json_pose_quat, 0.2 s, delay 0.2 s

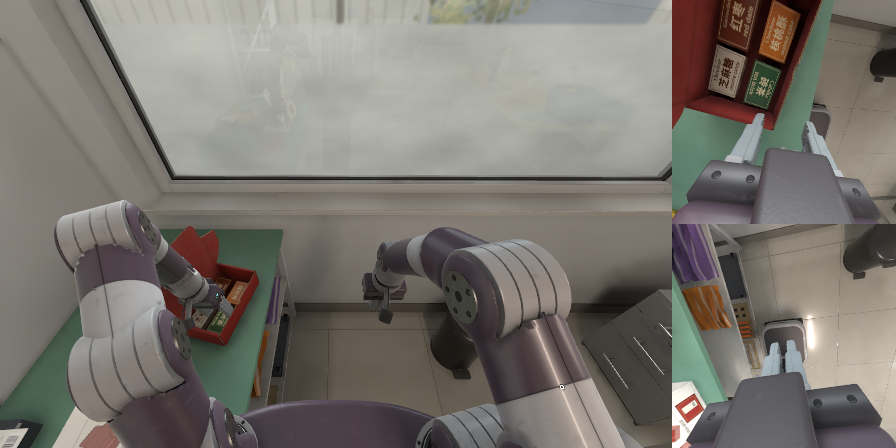R 387 -103 231, 9 7 -99, 5 -100 -6, 10. L 406 349 151, 11 -11 -99, -6 -99 10, 55. Base. Camera 24 2 875, 72 0 -69, 1 -100 0
{"right": {"position": [0.387, -0.103, 0.231], "rotation": [0.033, -0.998, -0.022, -0.048], "gripper": 0.010}, "left": {"position": [0.406, 0.349, 0.151], "rotation": [0.053, 0.997, -0.030, 0.055], "gripper": 0.055}, "base": [0.000, 0.000, 0.000]}

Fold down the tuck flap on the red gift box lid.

{"right": {"position": [0.435, -0.020, 0.293], "rotation": [0.055, -0.991, -0.032, -0.121], "gripper": 0.007}, "left": {"position": [0.399, 0.321, 0.175], "rotation": [0.067, 0.997, 0.026, 0.034], "gripper": 0.052}}
